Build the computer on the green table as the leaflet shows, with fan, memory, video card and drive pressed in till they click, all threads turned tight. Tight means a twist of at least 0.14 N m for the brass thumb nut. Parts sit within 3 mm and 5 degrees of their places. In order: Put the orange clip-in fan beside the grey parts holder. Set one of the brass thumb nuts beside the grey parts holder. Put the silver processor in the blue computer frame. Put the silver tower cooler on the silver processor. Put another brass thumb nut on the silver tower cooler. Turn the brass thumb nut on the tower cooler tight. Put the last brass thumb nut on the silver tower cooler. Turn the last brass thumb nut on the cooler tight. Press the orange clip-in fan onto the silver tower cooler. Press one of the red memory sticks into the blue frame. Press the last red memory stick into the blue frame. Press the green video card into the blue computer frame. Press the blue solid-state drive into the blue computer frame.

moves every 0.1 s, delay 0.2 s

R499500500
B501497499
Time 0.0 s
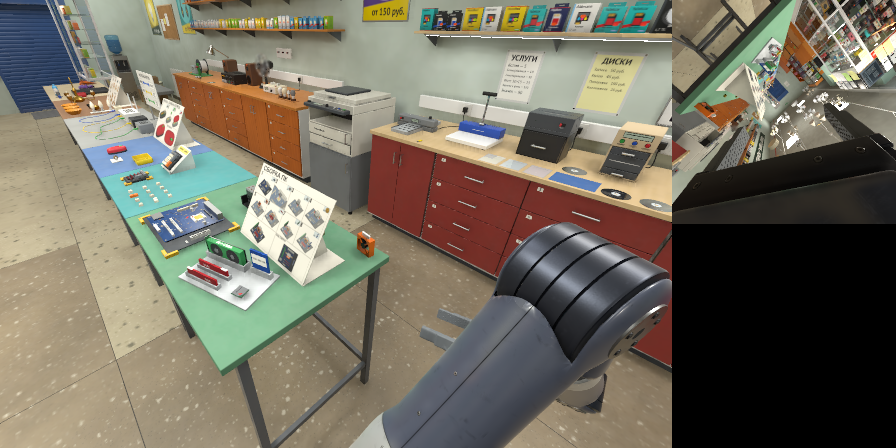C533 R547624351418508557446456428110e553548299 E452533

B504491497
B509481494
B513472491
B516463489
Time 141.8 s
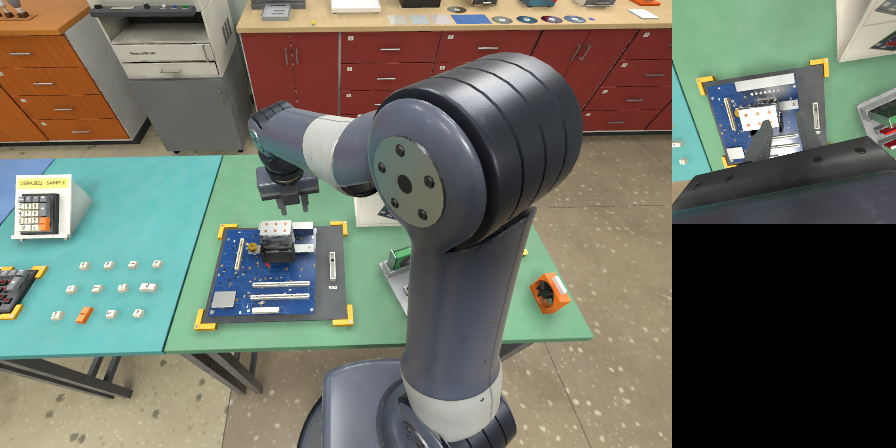C552 R481628360500598517598497522036e523530288 E500552

R555495504507486496500
R555497504506486495500
R555498503505486495500
R555500502504486495500
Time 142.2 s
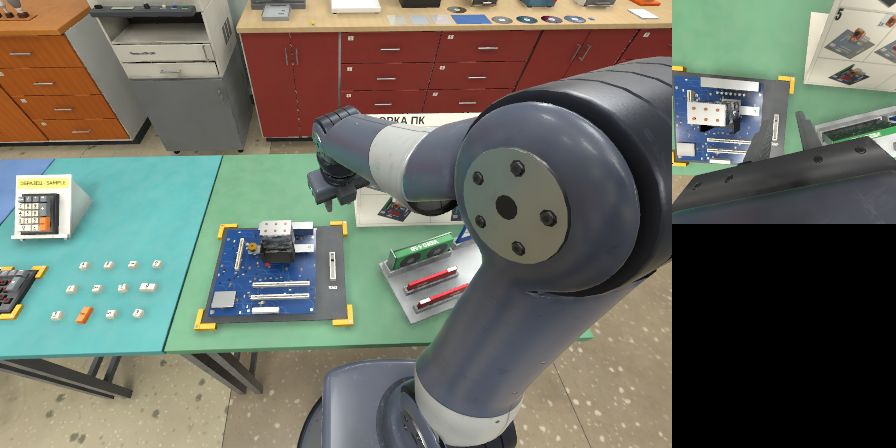C552 R505626363499596529590488542036e533526278 E500552

R555502502503486495500
R555503502502486494500
R555505501500486494500
R554507500499486494500
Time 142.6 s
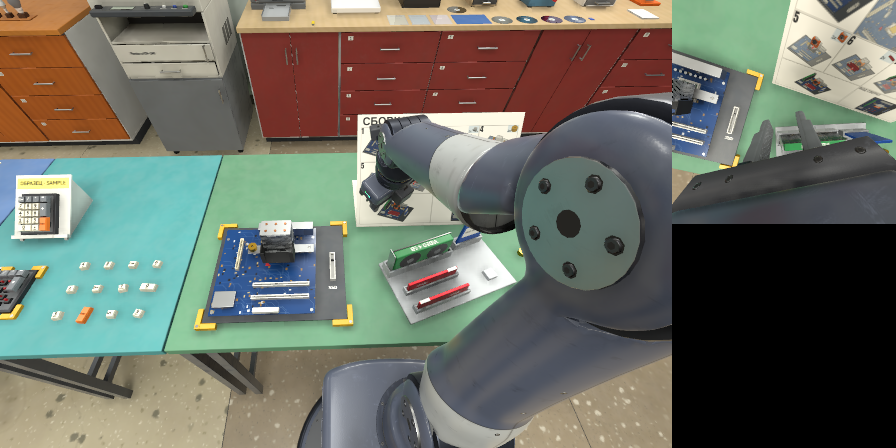C552 R529626364499594534578479560036e538525273 E500552

R554508500498486495500
R554510500497486495500
R554512499496486495500
R554514498495486495500
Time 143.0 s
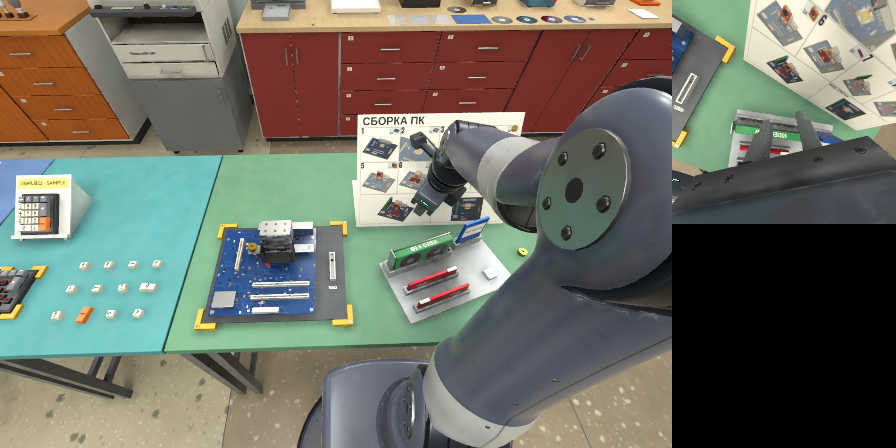C552 R553628364499594533561474575036e542526275 E500552

R553515498494486495500
R552516498492486495500
R552516497492486496500
R552517497492486497500
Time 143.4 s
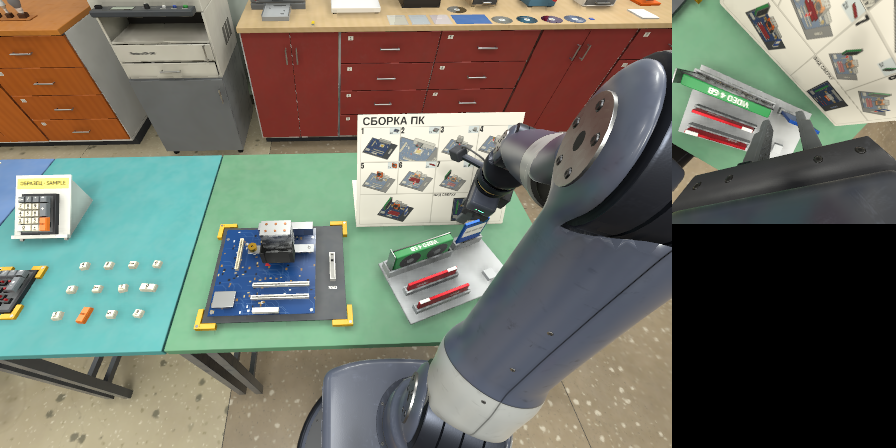C552 R579635363499597525538478590036e552529288 E500552

R553517497492486497500
R552517497492486497500
R553516496492486498500
R550517496492486498500
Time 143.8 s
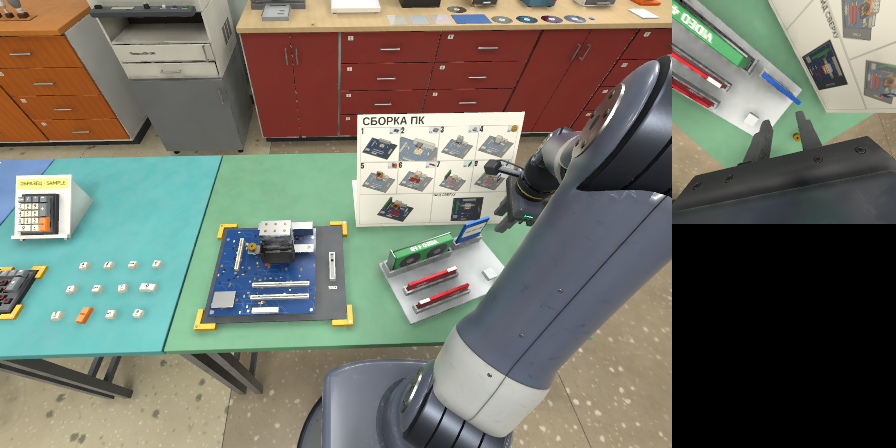C552 R599642362499599514520487597036e562534296 E500552

R541522497493488498500
R529526498495492499500
R516529499
R505529499500499499500
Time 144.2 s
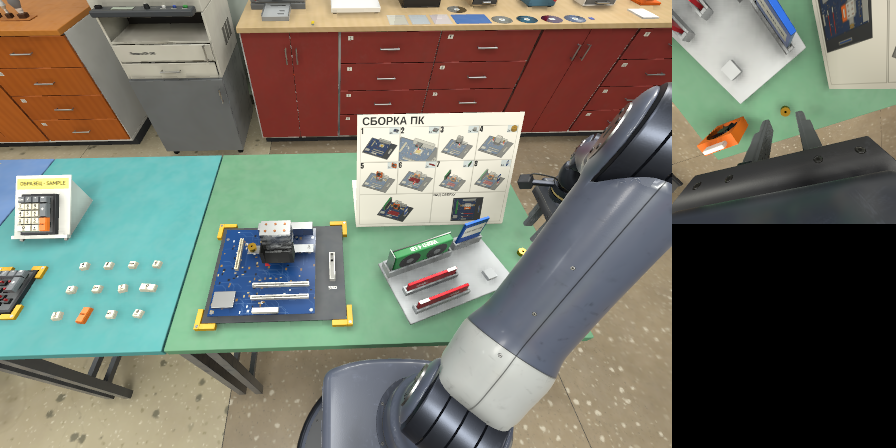C552 R621650361500600502499498600036e575544305 E500552

R499520500
R499510500
R499504500500500500500
R499502499
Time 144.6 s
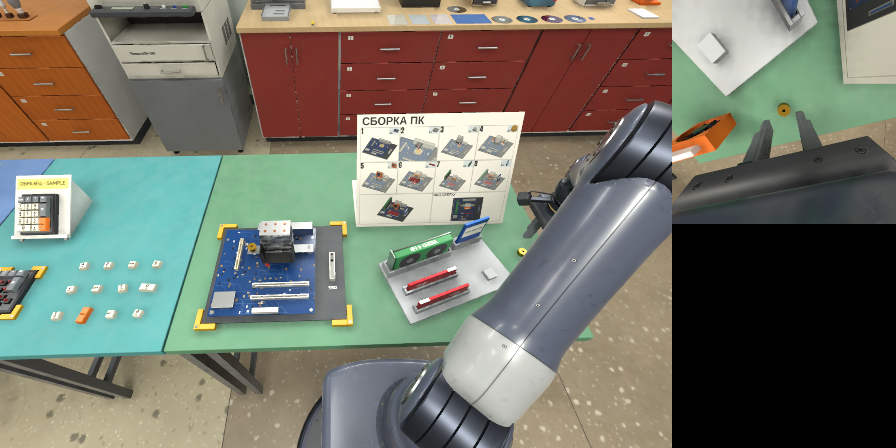C552 R625662360500600500495500600036e581551310 E500552

hold
hold
hold
hold
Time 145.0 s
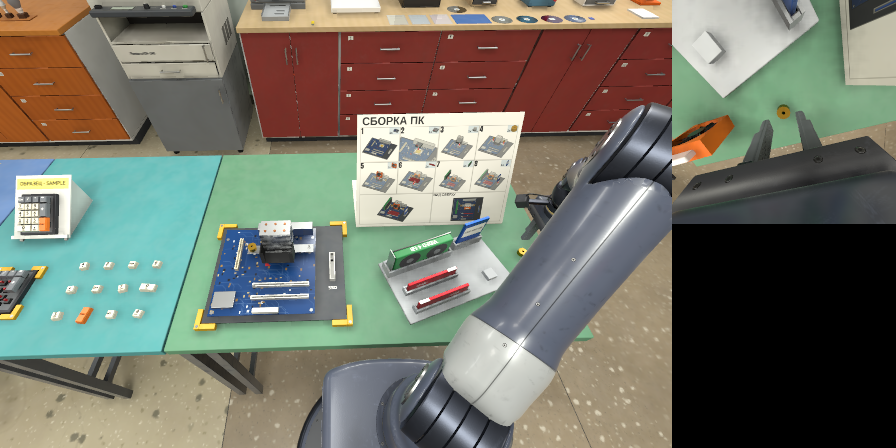C552 R625663361500600500495500600036e581551311 E500552

hold
R499500500
R498500500
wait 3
R499508499500499500500
R498516498
R498518499501499499500
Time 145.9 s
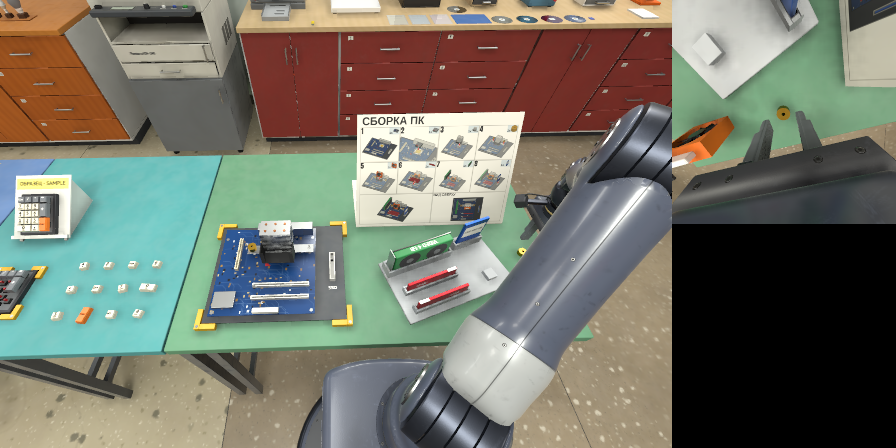C552 R624664361500600500495500600036e581551311 E500552

R499514500501499499500
R500508499
R500502499
hold
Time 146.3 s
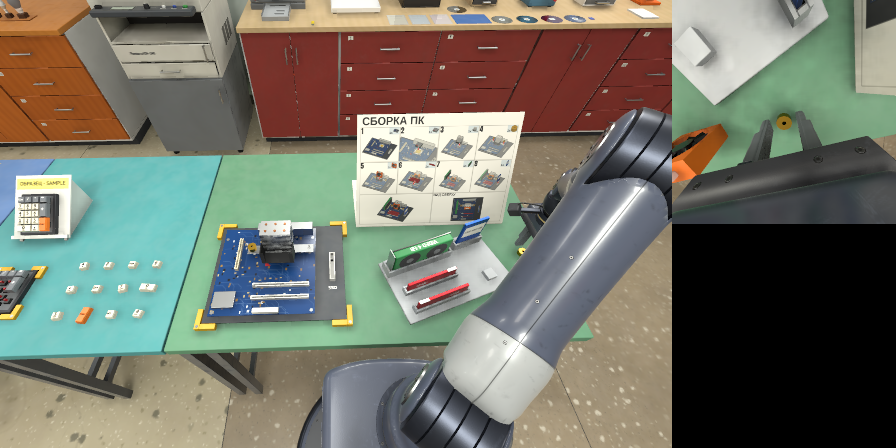C552 R624671360501600500494500600036e583554313 E500552

R499499500500500500464
hold
R500499499
hold
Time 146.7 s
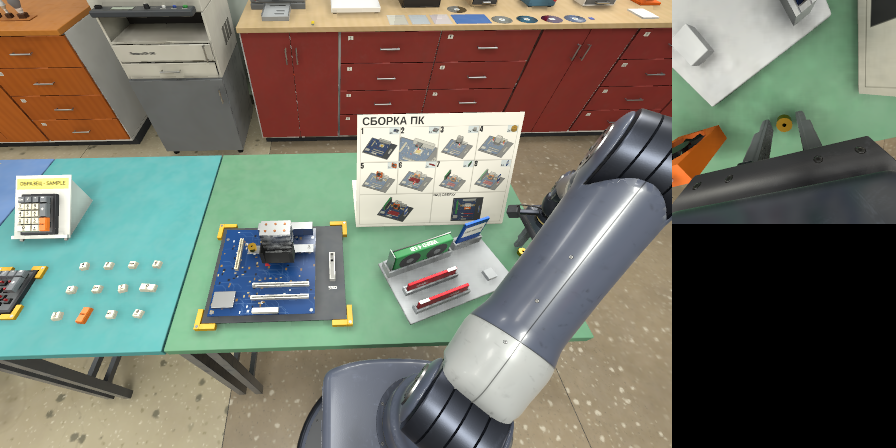C552 R624671360501600500493500600034e583554313 E500552

hold
hold
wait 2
R499490500
R499481500
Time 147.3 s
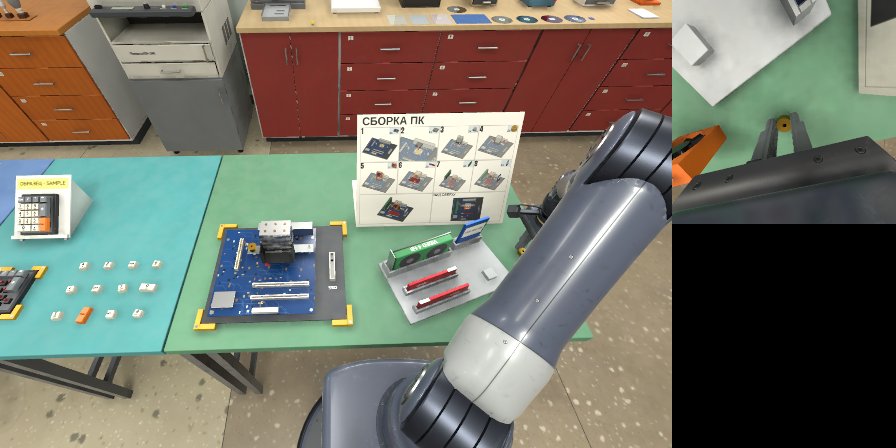C552 R624671360501600500493500600021e583554313 E500552

R500476499
R500476499
R498475499
R496475500501499500500
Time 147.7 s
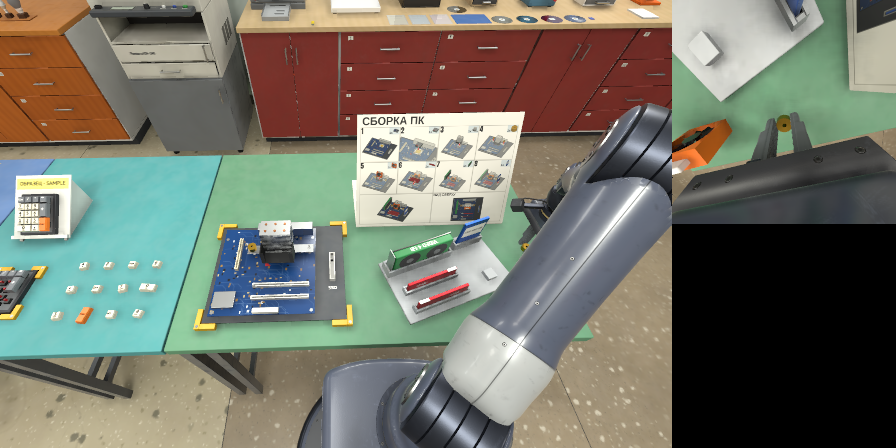C552 R624665360501600500493500600021e581551311 E500552

R493476500501497500500
R489477500502496500500
R479476501504493500500
R468476501505489499500
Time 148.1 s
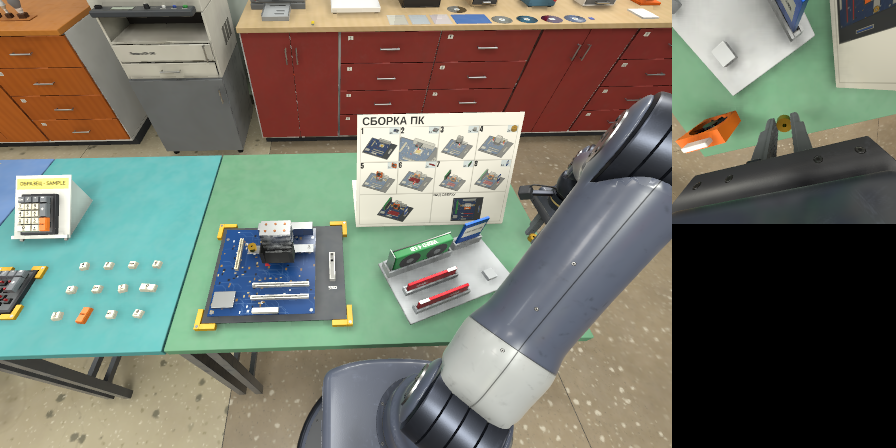C552 R622654361501600501491499600021e577546307 E500552

R459479502507486498500
R454484503508485498500
R453486503508484498500
R452486503508484497500
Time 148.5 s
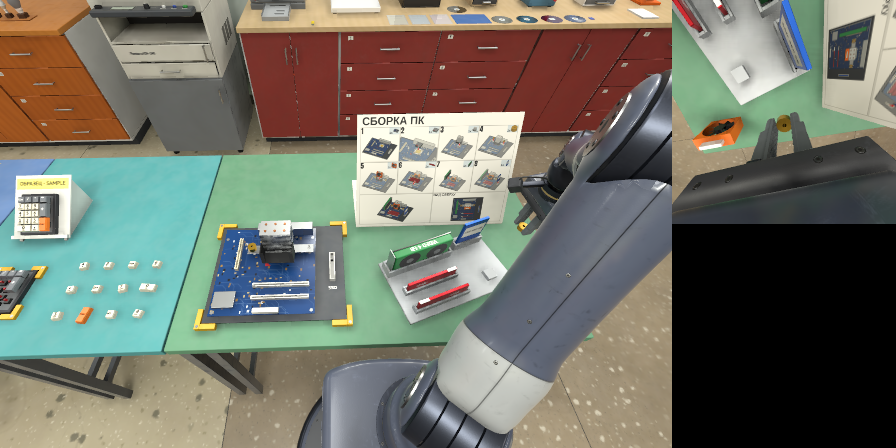C552 R609644361502600510476491597021e567537299 E500552

R452486503508484496500
R452486503508483496500
R452487502507483496500
R450489502507483495500
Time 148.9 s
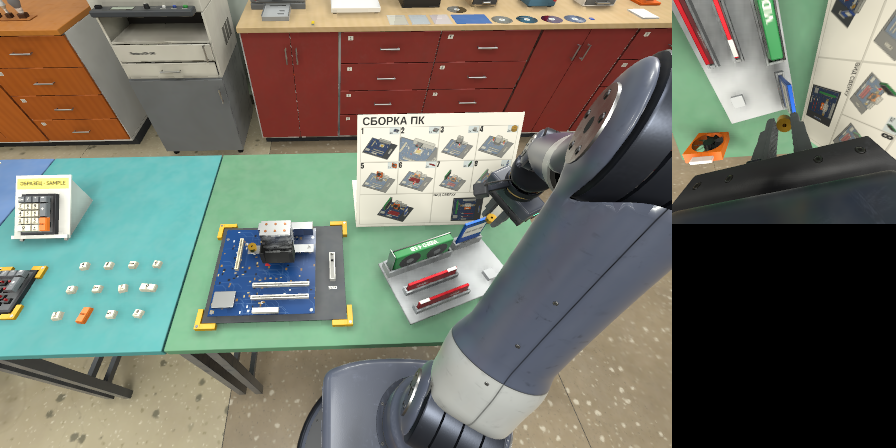C552 R588638363503597522453482586021e554530290 E500552

R450492501505483495500
R450494501503483495500
R450497501502483495500
R450499500501483494500
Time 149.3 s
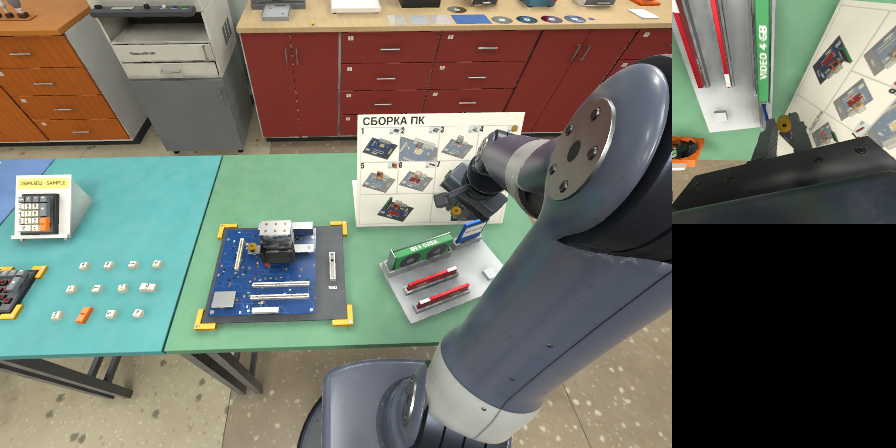C552 R564633364504594533428480566021e543526279 E500552

R451502499499483494500
R451505498497483495500
R452508498496483495500
R454510498495483495500
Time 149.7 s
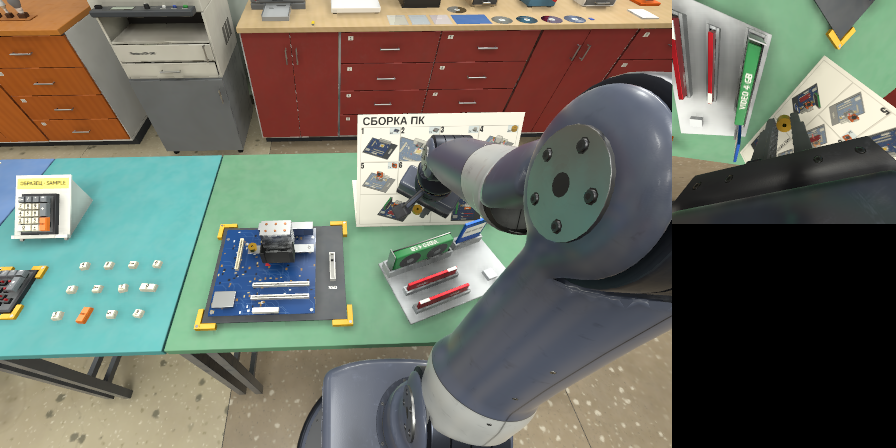C552 R541633364504594534412487545021e539526277 E500552

R455513498493483496500
R457515497492484497500
R458516496491484498500
R459516496491484498500
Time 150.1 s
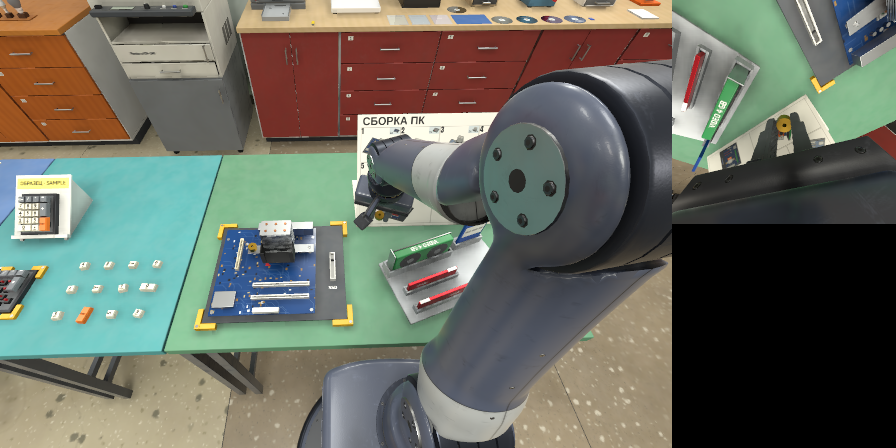C552 R521638363503596527402497521021e534528285 E500552

R459516496491484498500
R459517496491484499500
R459517496491484500500
R461516496491484500500
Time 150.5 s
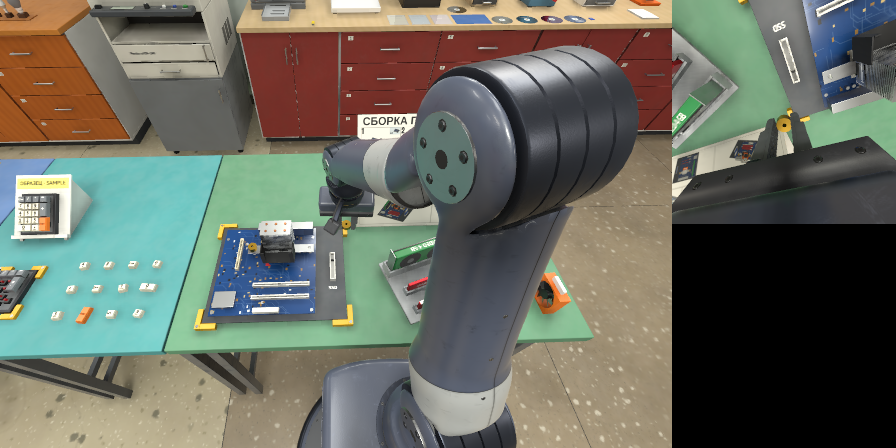C552 R504645361502599516400502500021e527531292 E500552

R467514496492486501500
R474512496494489501500
R485512498497494501500
R496512499
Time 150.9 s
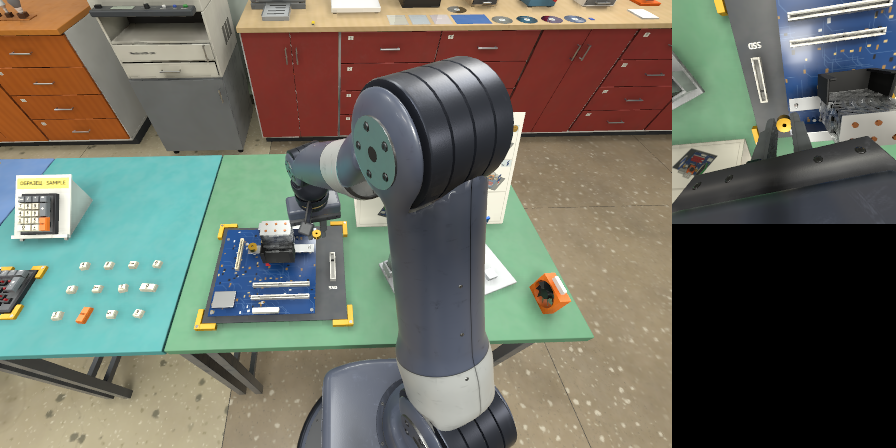C552 R488652359501600503403502476021e518537302 E500552

R501507500
hold
R501499499
hold
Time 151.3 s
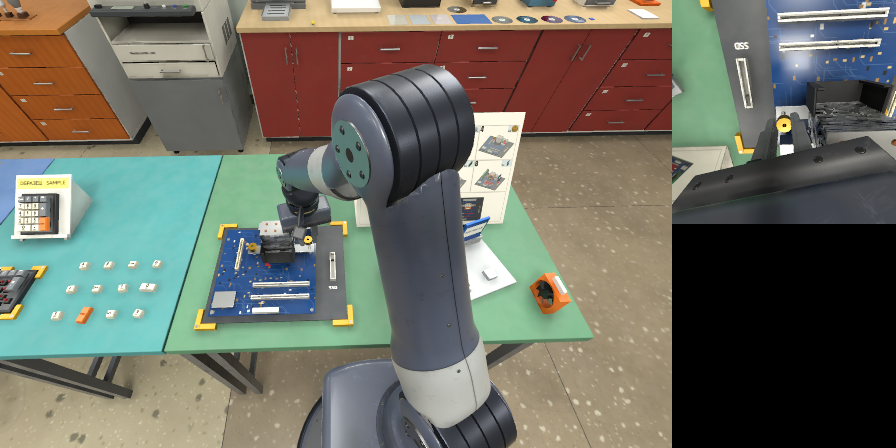C552 R483657359500600500404500471021e515540306 E500552

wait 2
R502499500
hold
R502499499
hold
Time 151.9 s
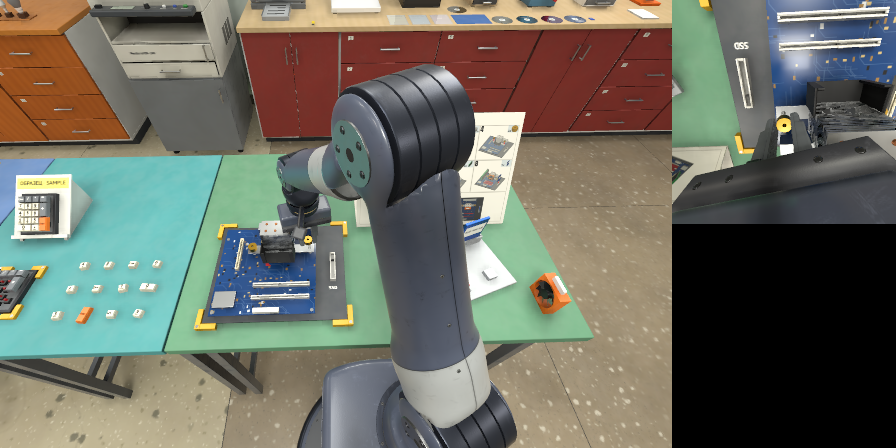C552 R484657359500600500404500471021e515540305 E500552

hold
R501500500
hold
hold
hold
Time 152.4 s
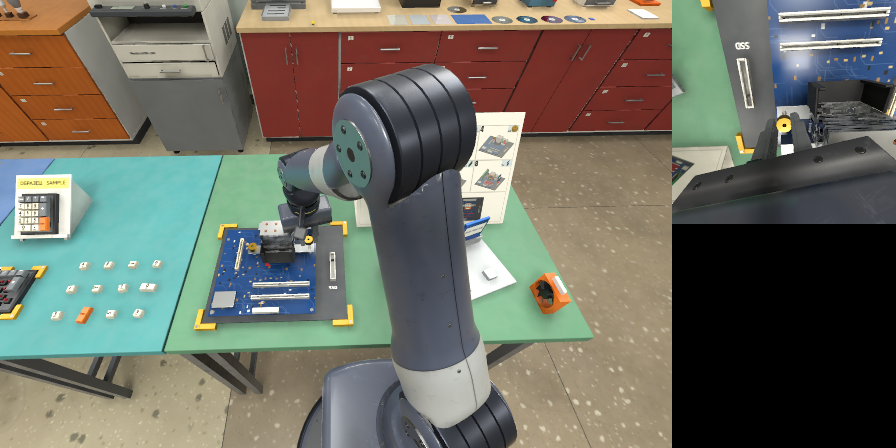C552 R484657359500600500404500471021e515540305 E500552

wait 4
R501502498
R502505497499500501500
R501505497
R501504499
R501503499
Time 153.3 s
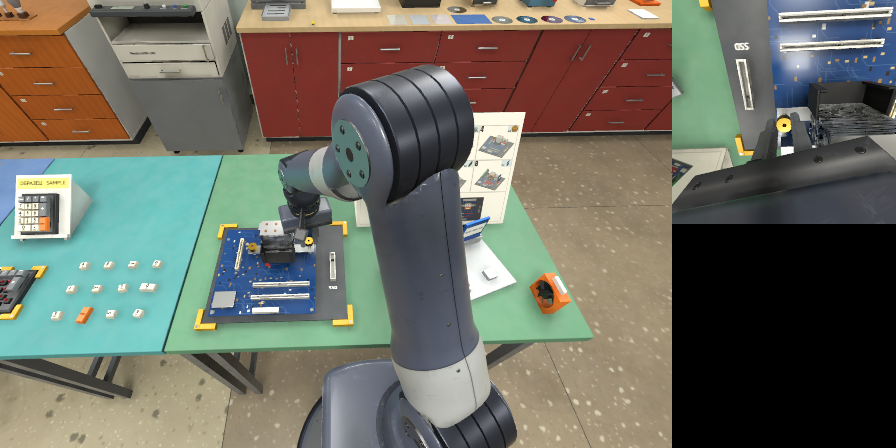C552 R484658358500600499404499471021e515540306 E500552

R501503500
R501503500
R501503499
R501503499
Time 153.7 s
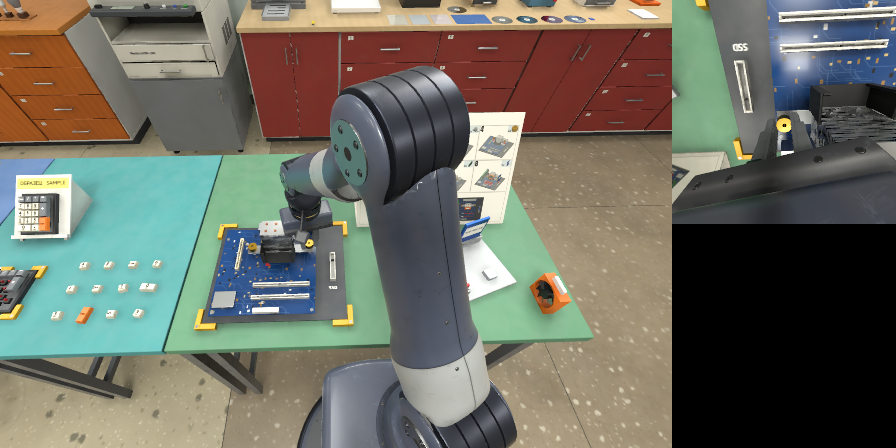C552 R484660358499600499404499471021e514541307 E500552

R501503499
hold
hold
R501502499499523500500
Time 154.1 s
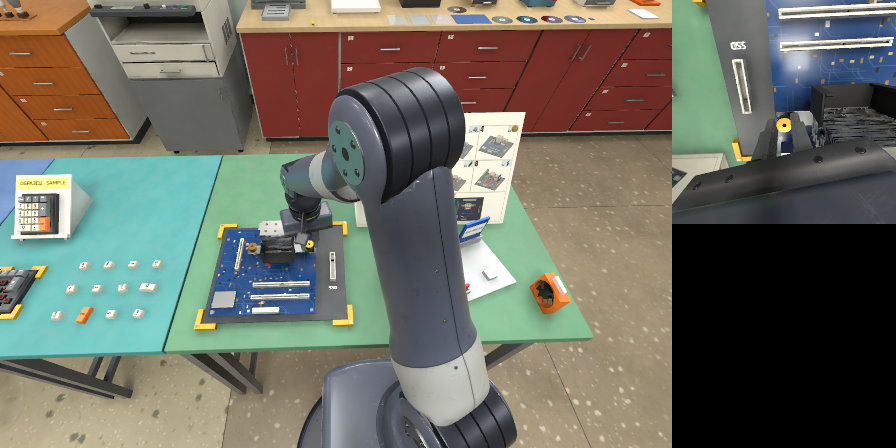C552 R484661358500600499404499471021e514541308 E500552

R501502499499546499500
R501502499500554499500
R501502499500555499500
R502502499499556499500
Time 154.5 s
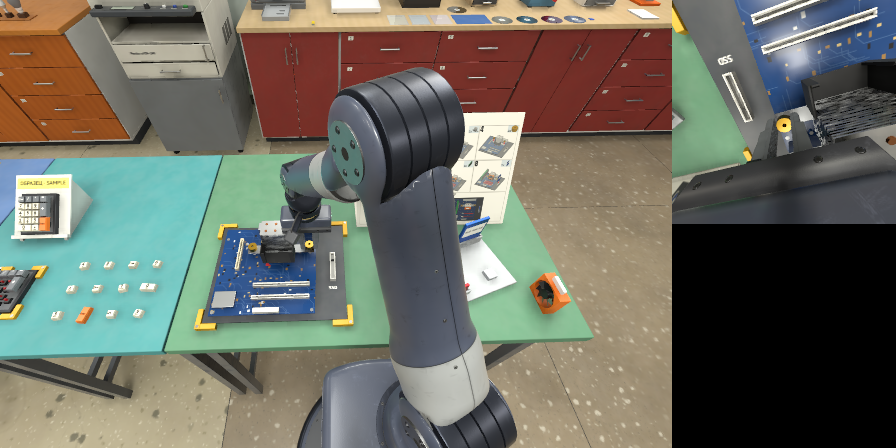C552 R484661358499600499400499505021e514541308 E500552

R502502498499555499500
R502502498499554499500
R503502498499555499500
R503502498498556498500
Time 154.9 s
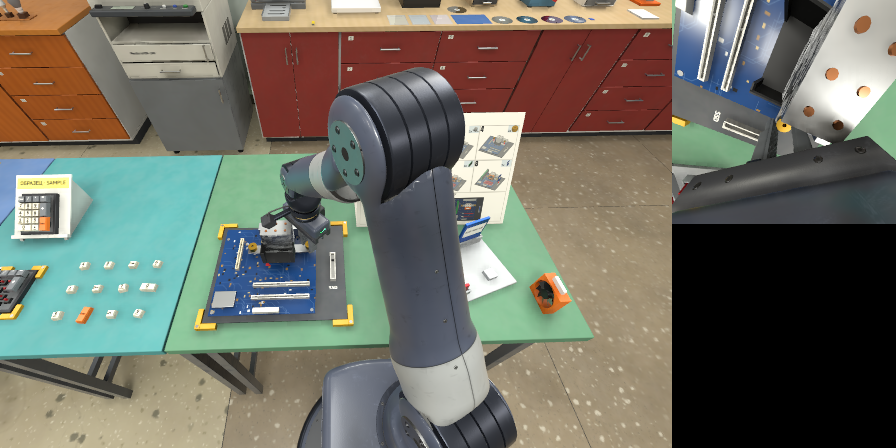C552 R484661358499600500444499583021e514541308 E500552

R503502497498556498500
R503501497499556499500
R503501497499555499500
R503501496498555499500
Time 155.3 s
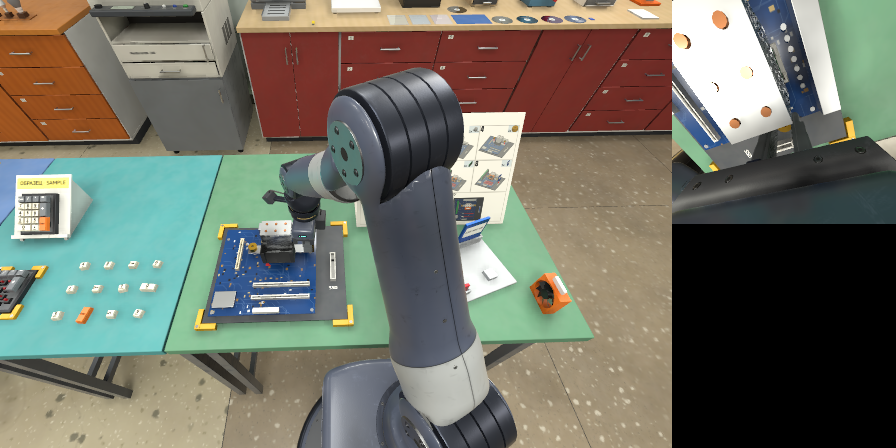C552 R484661359499600500525500597021e514541308 E500552

R503501496498555499500
R503501496498555499500
R502501495499554499500
R502501495499555499500
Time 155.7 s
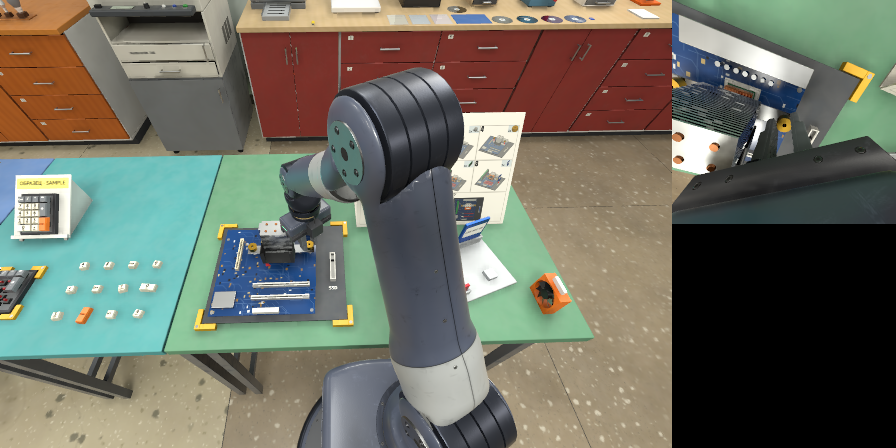C552 R484661359500600500583500555021e514541308 E500552

R502501495498556500500
R501501495498555500500
R501501495498555500500
R501501495499555500500
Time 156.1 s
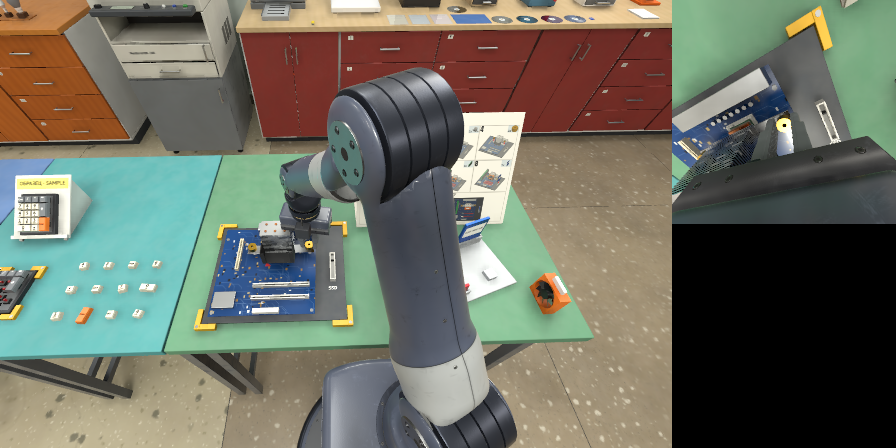C552 R484661359500600500597501476021e514541308 E500552

R500501495499555499500
R500501496498555499500
R500501496498555500500
R500501496499556500500
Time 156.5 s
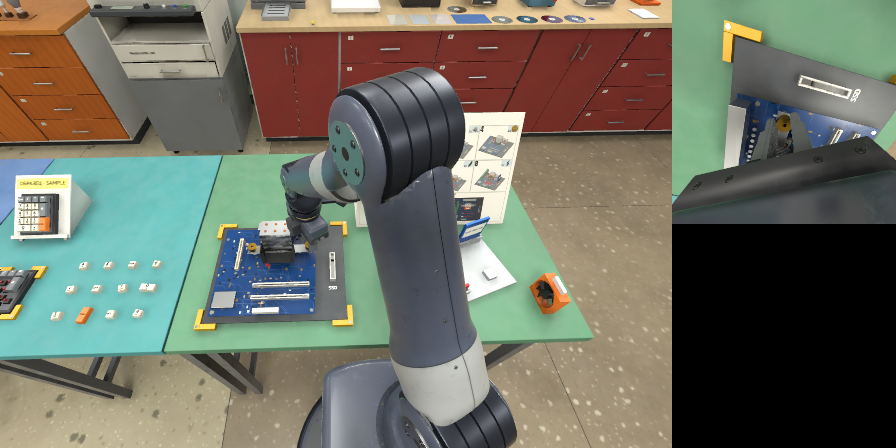C552 R484661359500600500547500412021e514541307 E500552

R499501497499556500500
R499501497499556500500
R500501497499552500500
R500501498499532500500
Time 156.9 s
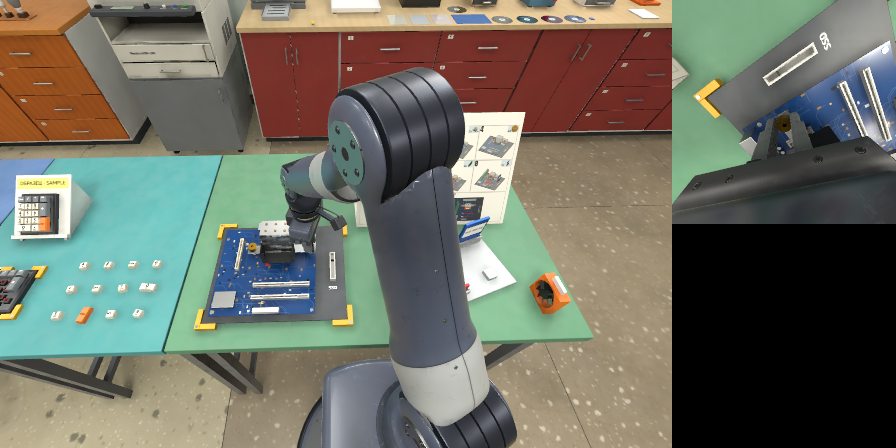C552 R484661358500600500467500406021e514541308 E500552

R500501498499511500500
hold
hold
hold
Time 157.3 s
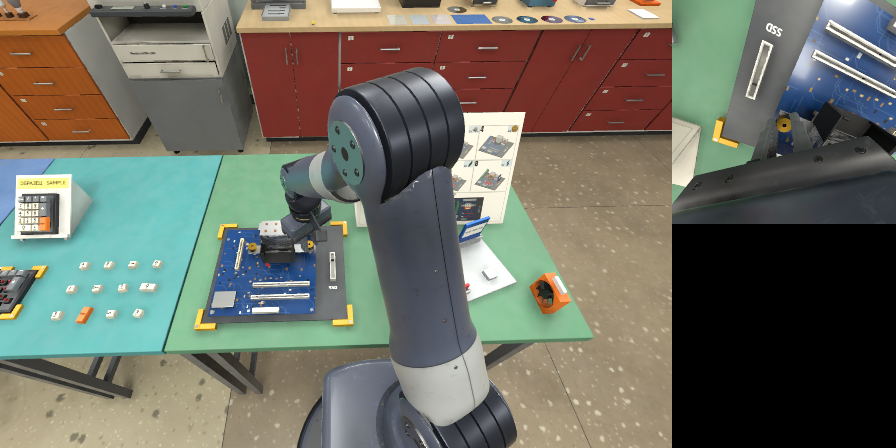C552 R484661358500600500426500433021e514541308 E500552

R500501498499501500510
R500501498499501500508
hold
hold
R501499500500497501500
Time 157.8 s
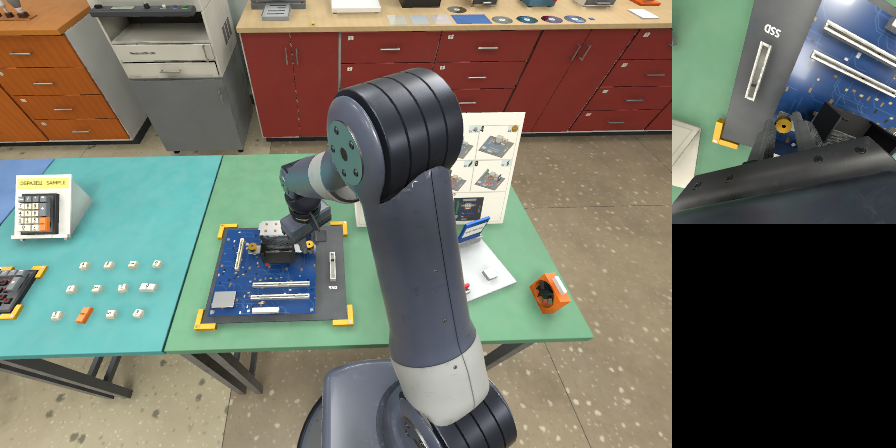C552 R484662358500600499425500433029e514541308 E500552

R501499500500479501500
R501499499500458501500
R501499499500448501500
R501499499501445501500
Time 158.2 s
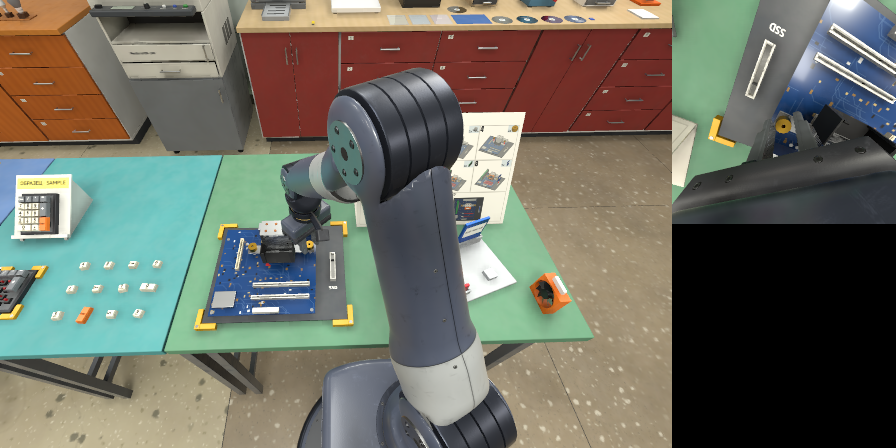C552 R484662358499600499435499424029e514541308 E500552

R501499500501445501500
R501499500500445500500
R501500500500446500500
R500500499500446501500
